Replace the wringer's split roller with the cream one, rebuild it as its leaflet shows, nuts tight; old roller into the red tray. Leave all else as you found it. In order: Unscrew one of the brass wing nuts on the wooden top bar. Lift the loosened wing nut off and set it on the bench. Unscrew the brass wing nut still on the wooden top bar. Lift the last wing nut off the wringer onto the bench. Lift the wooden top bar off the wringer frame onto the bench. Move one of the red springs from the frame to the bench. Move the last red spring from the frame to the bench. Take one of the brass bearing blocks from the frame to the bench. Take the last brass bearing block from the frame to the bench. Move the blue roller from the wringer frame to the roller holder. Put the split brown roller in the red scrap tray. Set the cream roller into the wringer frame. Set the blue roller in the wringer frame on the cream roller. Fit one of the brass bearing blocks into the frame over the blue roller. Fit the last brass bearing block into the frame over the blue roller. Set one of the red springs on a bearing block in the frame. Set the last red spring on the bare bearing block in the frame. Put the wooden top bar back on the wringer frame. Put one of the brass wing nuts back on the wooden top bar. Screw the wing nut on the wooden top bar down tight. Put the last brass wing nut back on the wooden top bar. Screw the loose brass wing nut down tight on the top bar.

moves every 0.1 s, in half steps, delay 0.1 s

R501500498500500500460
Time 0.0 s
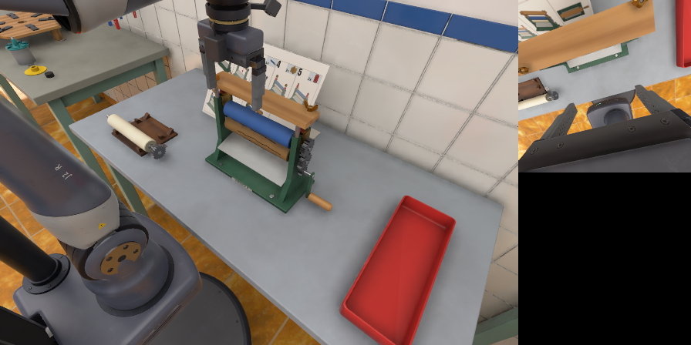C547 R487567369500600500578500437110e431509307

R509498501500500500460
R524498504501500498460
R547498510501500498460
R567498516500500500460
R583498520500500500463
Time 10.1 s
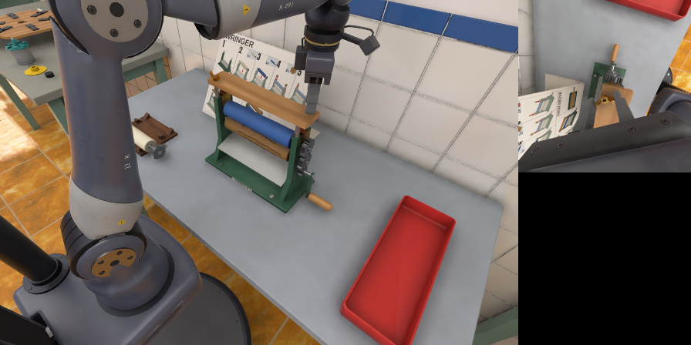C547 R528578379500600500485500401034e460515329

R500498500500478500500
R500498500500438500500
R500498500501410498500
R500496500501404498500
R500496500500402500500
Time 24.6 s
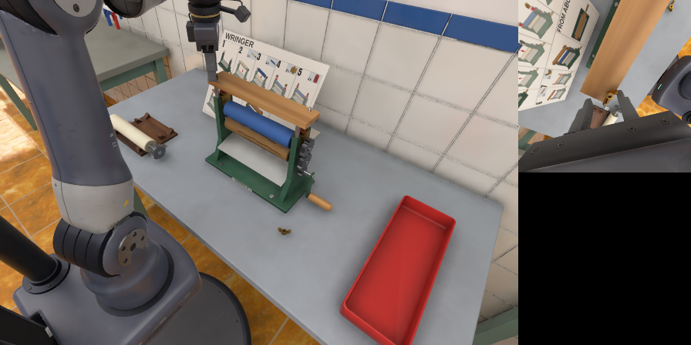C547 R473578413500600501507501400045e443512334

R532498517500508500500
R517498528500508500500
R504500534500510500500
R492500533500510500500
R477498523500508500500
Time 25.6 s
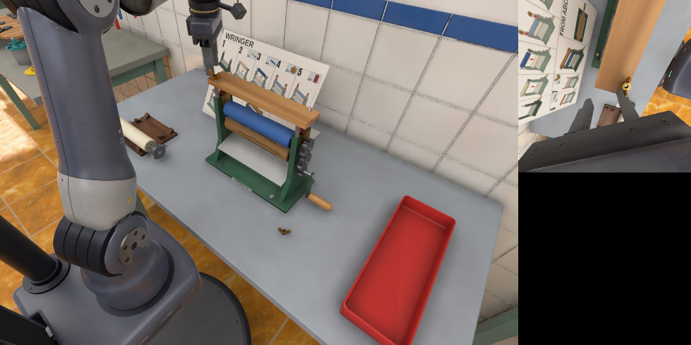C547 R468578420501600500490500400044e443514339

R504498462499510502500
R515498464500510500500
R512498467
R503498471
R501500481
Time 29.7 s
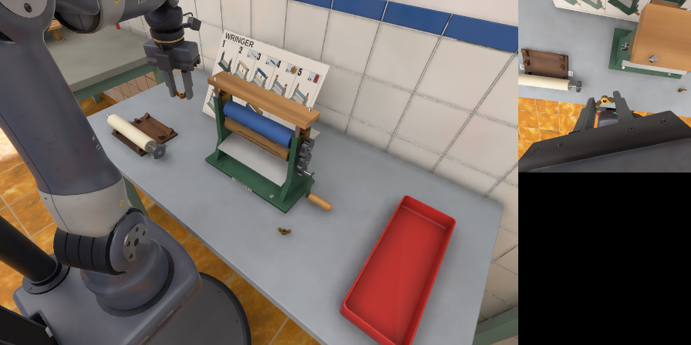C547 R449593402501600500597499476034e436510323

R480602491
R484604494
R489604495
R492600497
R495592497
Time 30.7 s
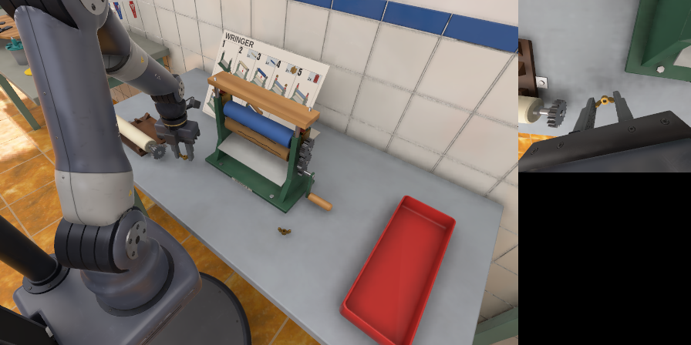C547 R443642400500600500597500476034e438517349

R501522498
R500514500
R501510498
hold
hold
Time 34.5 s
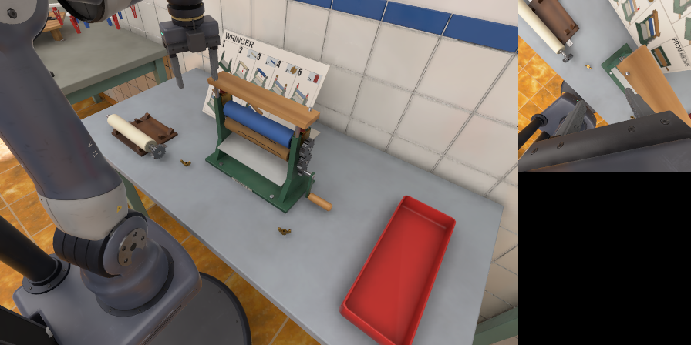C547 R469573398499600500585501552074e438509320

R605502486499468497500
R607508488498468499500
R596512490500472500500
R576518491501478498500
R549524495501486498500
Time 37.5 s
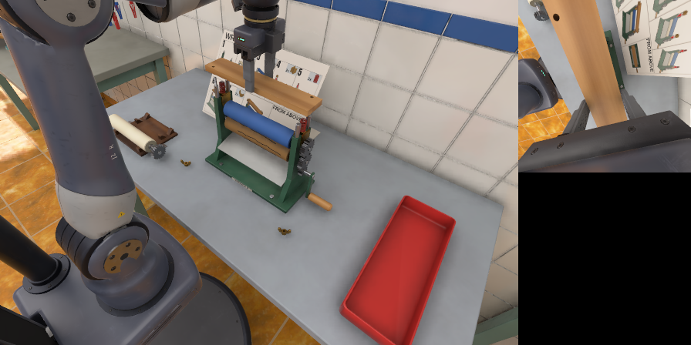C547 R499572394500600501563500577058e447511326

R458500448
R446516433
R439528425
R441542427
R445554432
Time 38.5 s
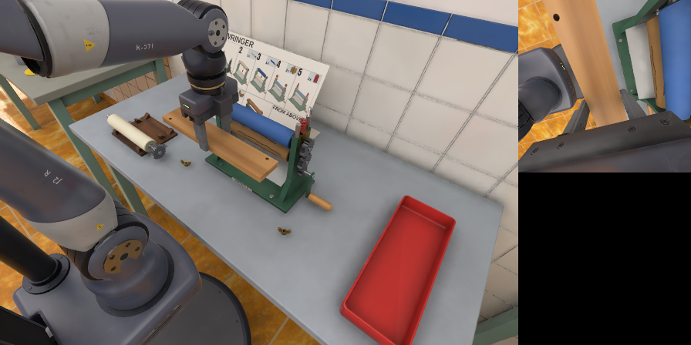C547 R475597363500600501563500577058e426509300

R481596478
R485600483
R492598487
R494592491
R496586495
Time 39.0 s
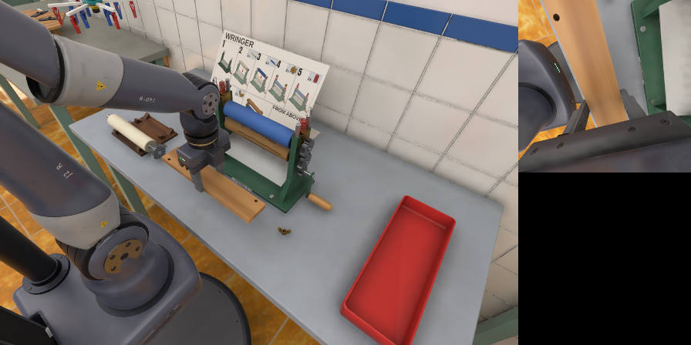C547 R471624358499600500563500577058e434509311

R498574496
R499562497
R500550500
R500540500
R500528500
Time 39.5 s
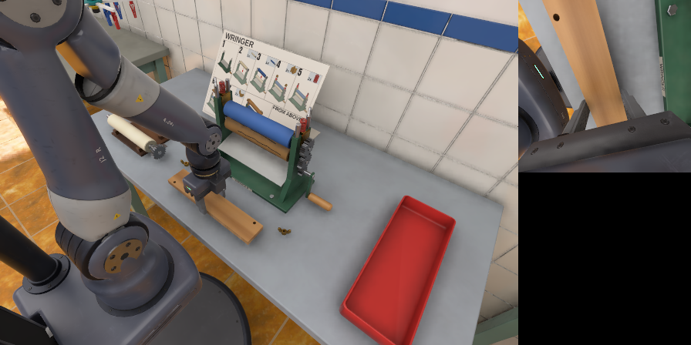C547 R470643358500600500563500577058e446511325

R501518498
R501512498
R500508500
hold
R500506500
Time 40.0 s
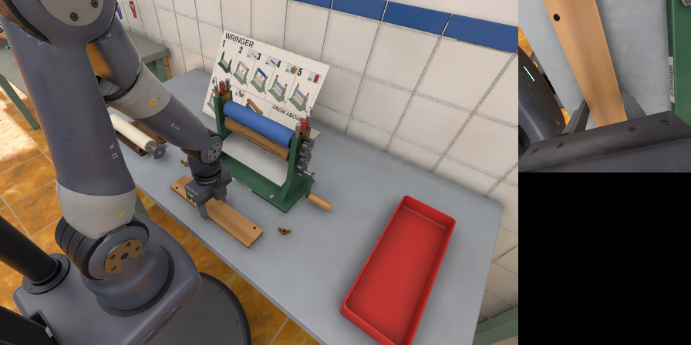C547 R470646358500600500563500577058e448512328

hold
hold
R500498500500500500500
hold
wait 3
R501500498500500500511
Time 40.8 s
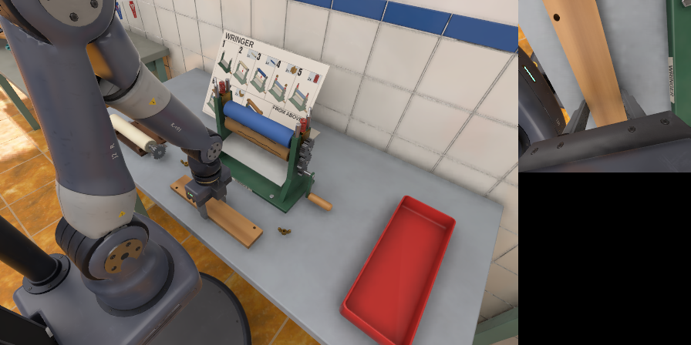C547 R470646358500600500563500577058e448512328

hold
hold
hold
R500494500
R500480500
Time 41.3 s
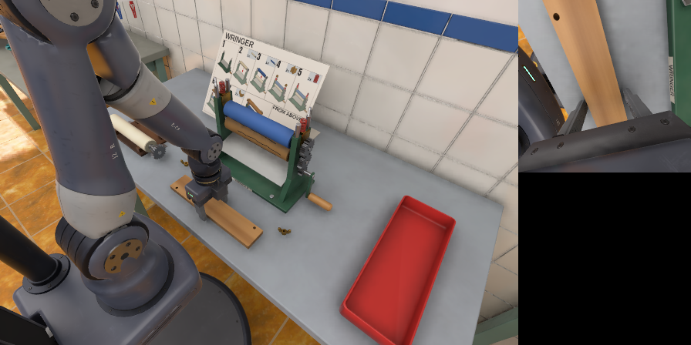C547 R470646358500600500563500577069e448511328

R500460500500504500500
R500438500500516500500
R503422499500528500500
R506416499500534500500
R509414501500536500500
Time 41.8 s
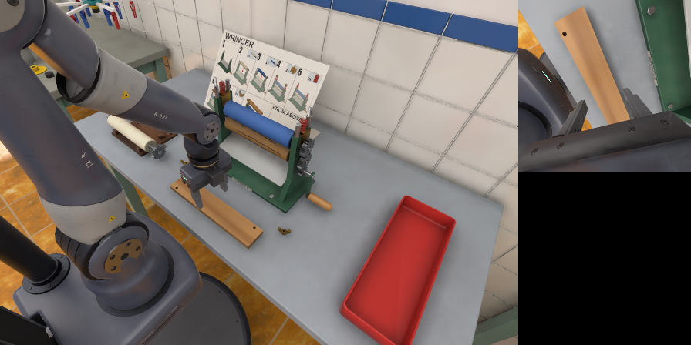C547 R471629358500600500576500565069e435509312

R511414502500536500500
R515416503500536500500
R519418503500536500500
R524418507499536502500
R530420508499536502500
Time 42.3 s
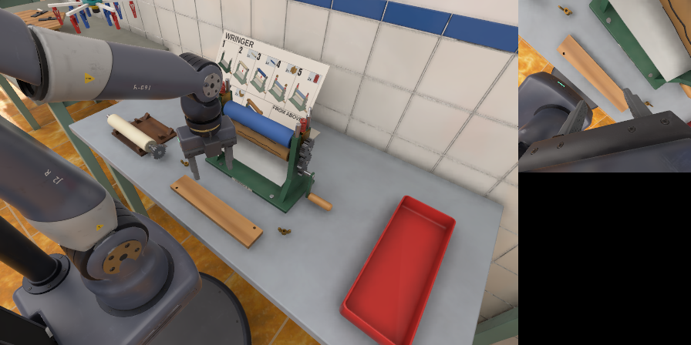C547 R475605359500600500593499536069e426509301

R537422510500538500500
R540426512500536500500
R546430514500536500500
R553438514499536502500
R561442517500536500500
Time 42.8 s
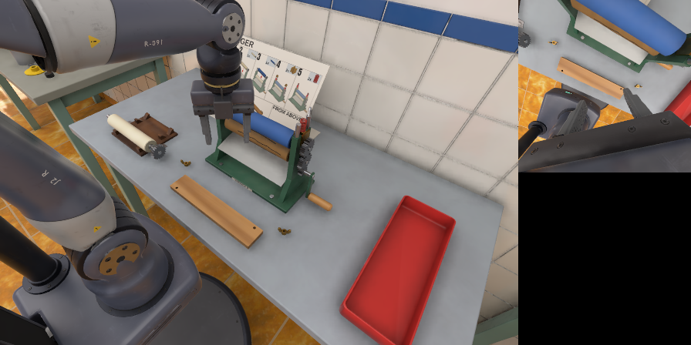C547 R486585362500600500600500502069e428509304

R566448520500536500500
R569454520500536500500
R575462521500536500500
R576470522500536500500
R579478522500536500500
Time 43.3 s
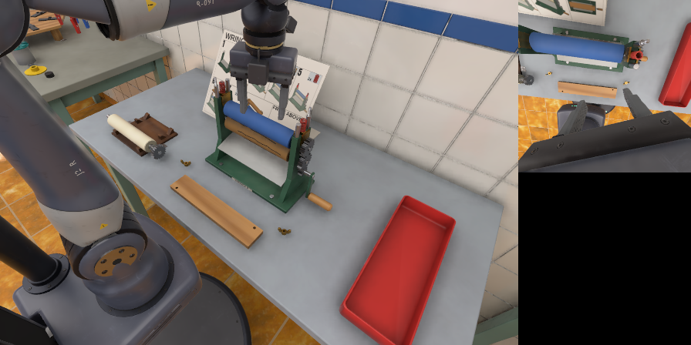C547 R506574368500600500595500468069e440509315

R579484522501534498500
R575490521501532498500
R563498518500530500500
R543512512500524500500
R524528507501518498500
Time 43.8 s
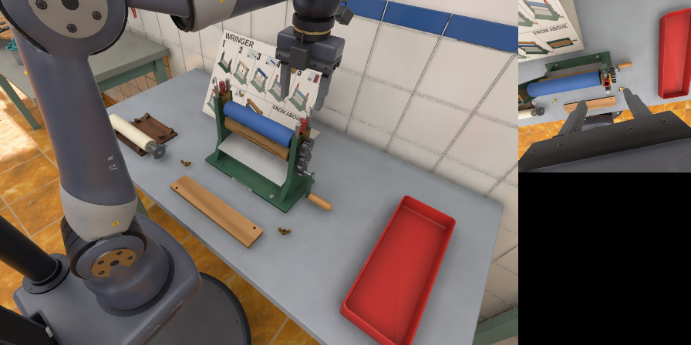C547 R523572374499600500581501442069e455512325

R511550502501512498500
R501560498500508500500
R498552499
R498538499
R500524500
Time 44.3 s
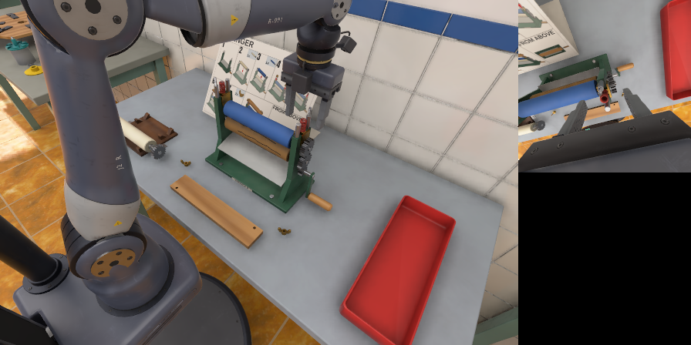C547 R525585374500600500577500437069e457513326

R500514500
R498506499
hold
hold
hold
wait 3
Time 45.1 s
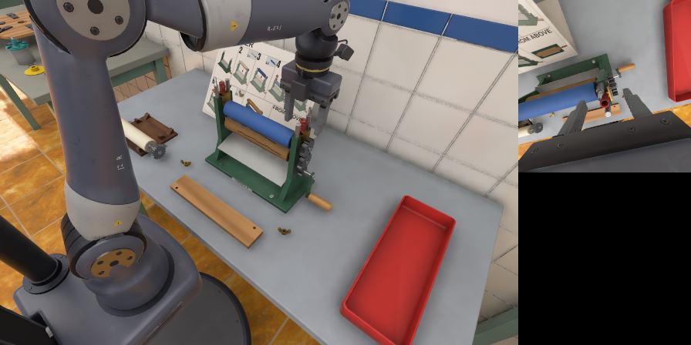C547 R525587374500600500577500437069e457513326

hold
R498500499500500500460
R498500499500500500460
R500500500500500500460
R500498500500500500460
R498498499500500500460
R498500499500500500460
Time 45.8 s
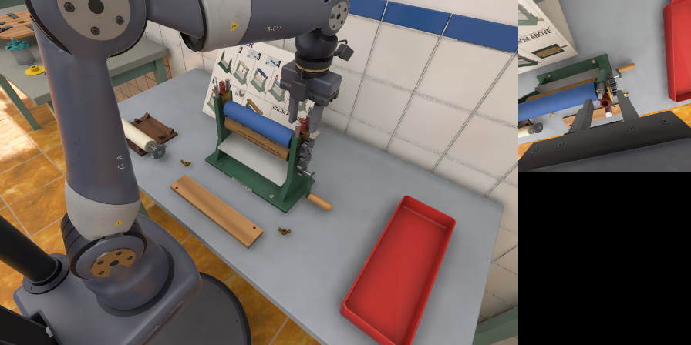C547 R525587374500600500577500437035e457513326

hold
hold
R501498498
hold
R498496499
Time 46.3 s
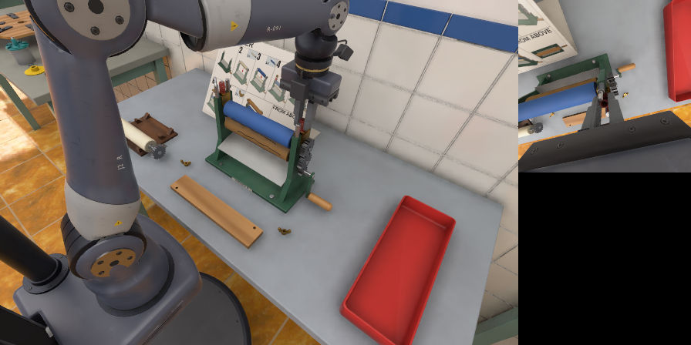C547 R525587374500600500577500437015e457513326

R498486499
R498474499
R499460497
R501446498
R501430498
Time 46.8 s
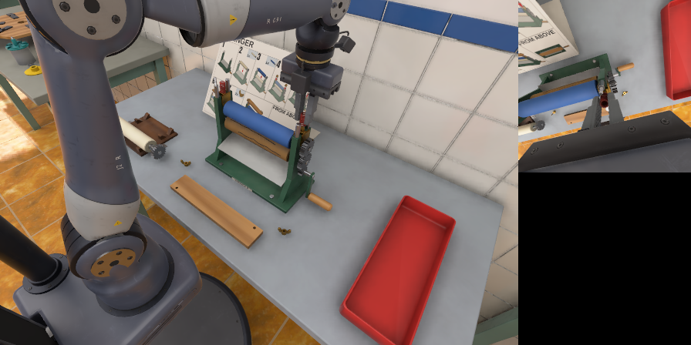C547 R524581374500600500577500437015e456513326

R498430496
R492450490
R483476479
R468500462
R456520447
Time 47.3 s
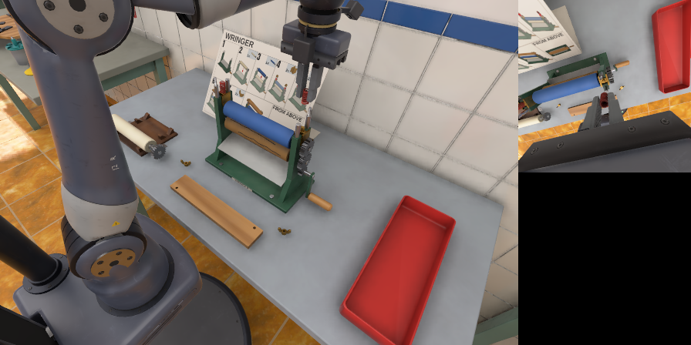C547 R522568371500600500577500437015e451511322

R452540442
R455558445
R460574452
R467586459
R473594468
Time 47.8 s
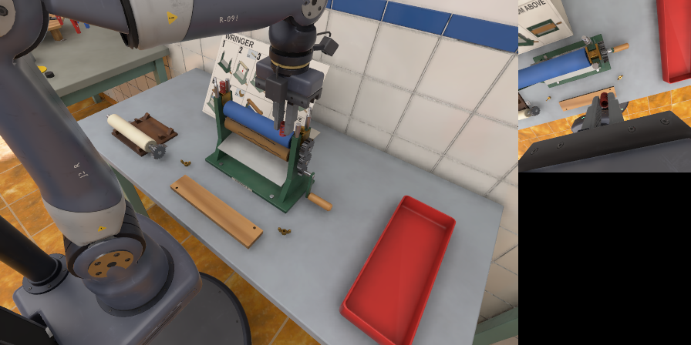C547 R510584357500600500577500437015e439509313

R480596477
R485600480
R488600485
R491602489
R494600491
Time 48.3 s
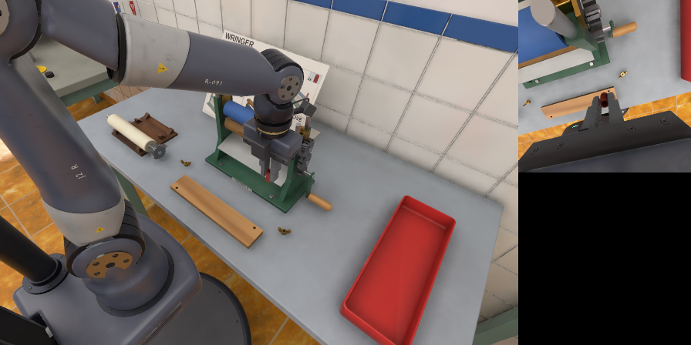C547 R505611351500600500577500437015e444509316

R496596495
R497586498
R498572499
R499560497
R500548500
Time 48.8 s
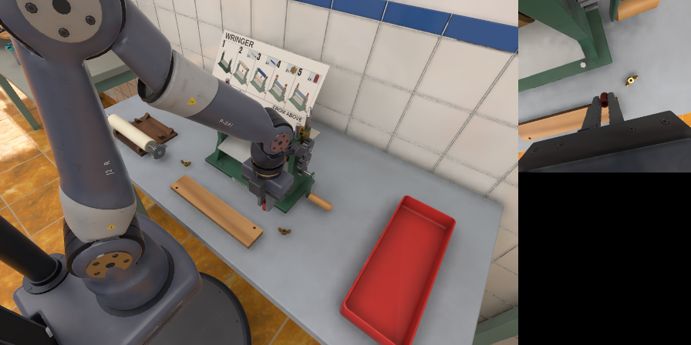C547 R505635350500600500577500437015e458513323

R500538500
R500528500
R500518500
R498512499
R498508499
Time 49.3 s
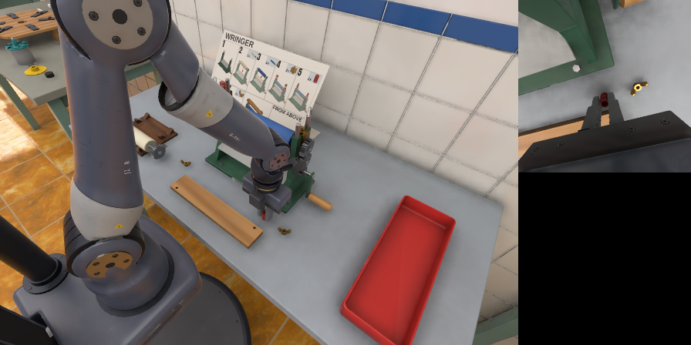C547 R505643350500600500577500437015e464515327

hold
hold
R500500500
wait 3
R500500500500500500519
hold
hold
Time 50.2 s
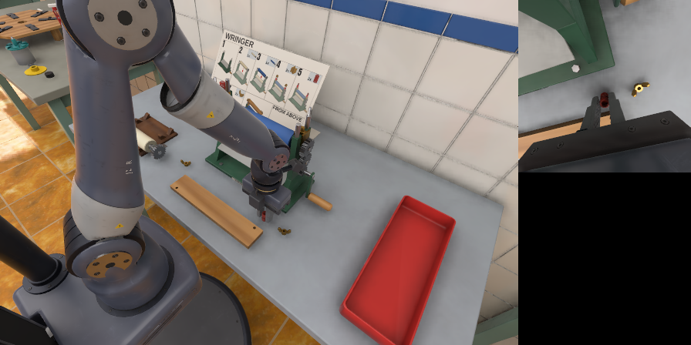C547 R505644350500600500577500437027e464515327

hold
R499494497
R499480497
R500462500
R499434502
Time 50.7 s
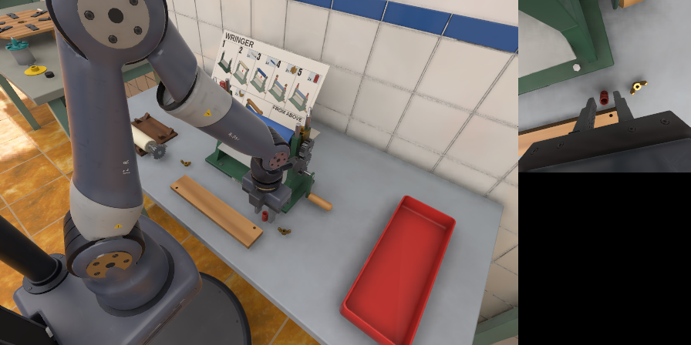C547 R505640350500600500577500437034e460514325

R499412502
R497400505
R495398511500500500500
R492400519
R488400525
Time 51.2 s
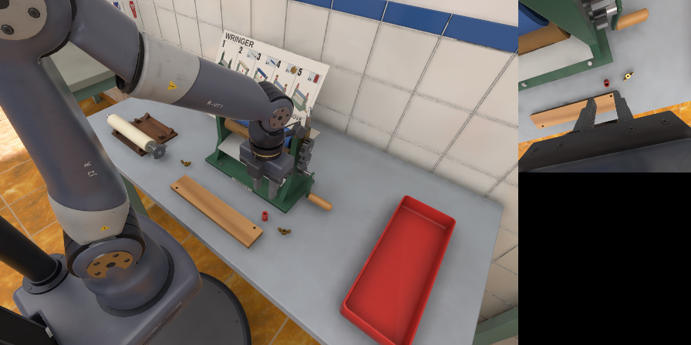C547 R503614353500600500577500437034e443509316

R484404535
R481406543
R478414550
R474420560
R469430568
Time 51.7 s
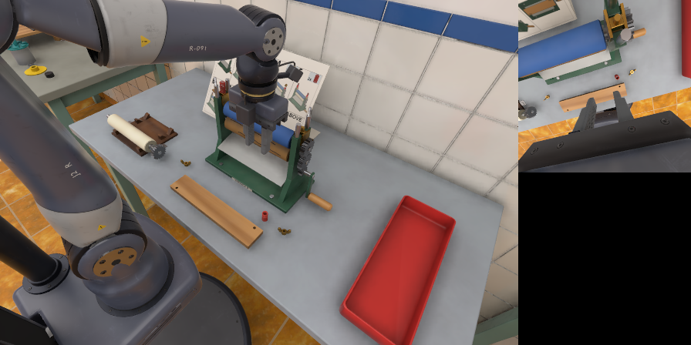C547 R498589365501600500577500437034e436509312

R467438574
R465448580
R462454585
R460464589502500501500
R460472591
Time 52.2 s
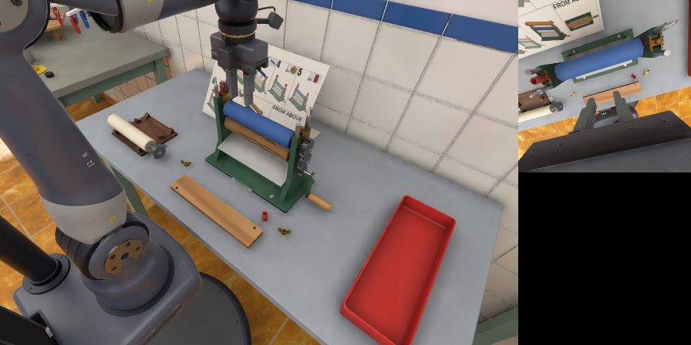C547 R487575388501600500577500437034e440509318

R460480591
R459484590
R461490583
R468498570
R478510550
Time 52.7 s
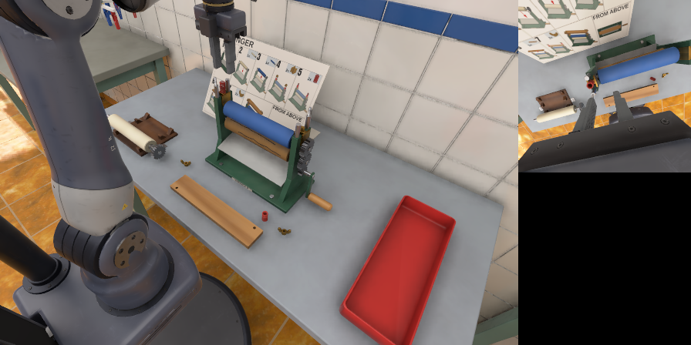C547 R477571411500600500577500437034e444512333

R487524530
R494546513
R499560502
R501554498
R501540498
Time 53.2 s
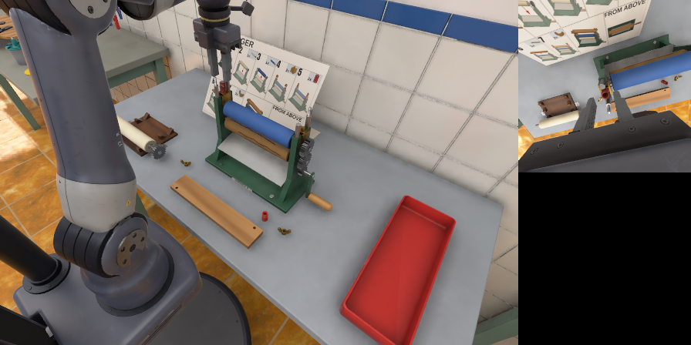C547 R475583415500600500577500437034e445513337

R499526497
R499518497
hold
hold
hold
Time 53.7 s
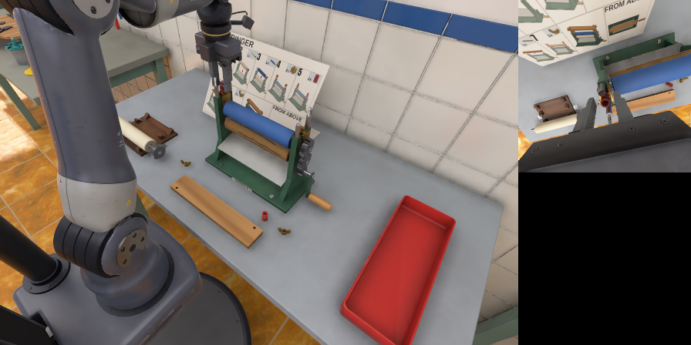C547 R475588415500600500577500437034e445514337

hold
R501498498500500500466
hold
hold
hold
R499500497
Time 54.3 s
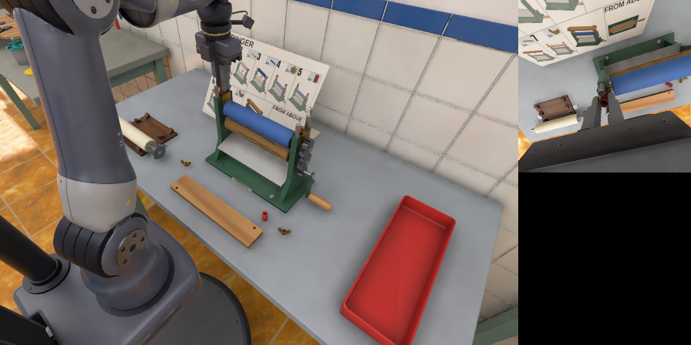C547 R475588415500600500577500437015e445514338

hold
R501498498
R501488498
R499476497
R499462497
